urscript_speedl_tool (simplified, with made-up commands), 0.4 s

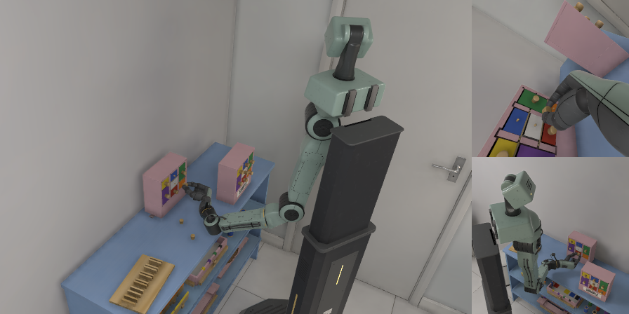R -126 1247 1532, -85 -6 53, 51 15 85, 4, tips 20 39 148, 21 71 150, 8 54 75, -14 52 67. Base. Camera 1375, 4 57 82, 100 -8 0

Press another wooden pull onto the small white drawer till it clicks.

speedl(in_tool([0.003, -0.053, 0.026, 0.22, -0.17, -0.34]), a=5)
rq_move(255)
set_thumb([0.000, 0.000, 0.000])
set_index([0.000, 0.000, 0.000])
set_middle([0.000, 0.000, 0.000])
set_ring([0.000, 0.000, 0.000])
set_base([0.000, 0.000, 0.000])
